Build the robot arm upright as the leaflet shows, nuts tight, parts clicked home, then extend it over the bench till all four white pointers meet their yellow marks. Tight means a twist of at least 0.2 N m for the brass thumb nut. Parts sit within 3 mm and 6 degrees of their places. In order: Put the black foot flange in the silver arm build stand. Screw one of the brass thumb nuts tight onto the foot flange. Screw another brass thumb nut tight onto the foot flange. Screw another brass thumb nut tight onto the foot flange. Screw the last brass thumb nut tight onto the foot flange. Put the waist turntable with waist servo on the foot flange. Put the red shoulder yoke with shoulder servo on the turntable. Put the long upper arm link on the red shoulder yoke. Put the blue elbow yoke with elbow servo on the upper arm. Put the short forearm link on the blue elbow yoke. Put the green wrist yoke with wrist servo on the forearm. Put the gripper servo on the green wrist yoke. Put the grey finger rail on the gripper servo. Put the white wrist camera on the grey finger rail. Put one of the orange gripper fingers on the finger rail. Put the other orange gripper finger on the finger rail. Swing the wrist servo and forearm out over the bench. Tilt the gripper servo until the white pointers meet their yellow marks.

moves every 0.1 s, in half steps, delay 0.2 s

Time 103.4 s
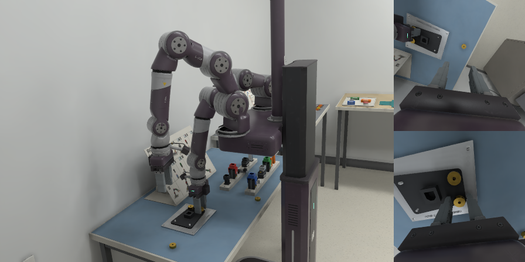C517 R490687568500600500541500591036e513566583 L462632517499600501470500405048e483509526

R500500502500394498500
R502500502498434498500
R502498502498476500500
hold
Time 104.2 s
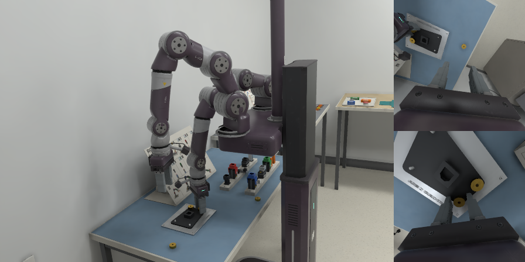C517 R490687568500600500464500593033e513566584 L462632517499600501470500405048e483509526

R500500500502612502500
R500500500502612500500
R500500500500612500500
R500500500500612500500
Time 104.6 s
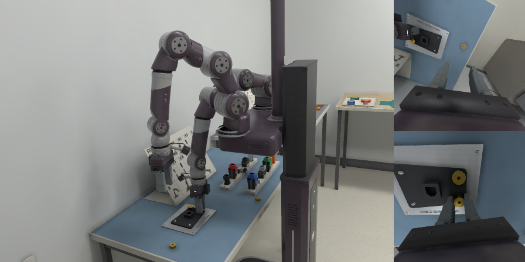C517 R490687568500600500544500590025e513566583 L463632517499600501470500405048e483509526

R500500500500612500500
R500500500502614502500
R500500500502614502500
R500500500500614500500
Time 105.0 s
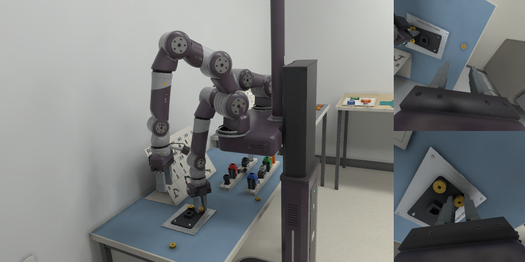C517 R490687568500600500593500538025e513566584 L462632517499600501470500405048e483509526

R500500500498612500500
R500500500500614502500
R500500500500612502500
R500500500500612502500e495498495 Le502500498
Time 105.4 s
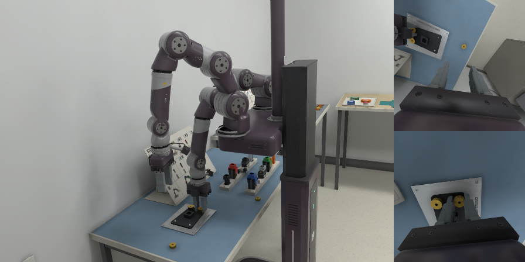C517 R490687568500600500585500447025e513566584 L462632517499600501470500405048e483509526

R500500500500614502500
R500500500500614500500
R500500500500614500500
R500500500500612502500
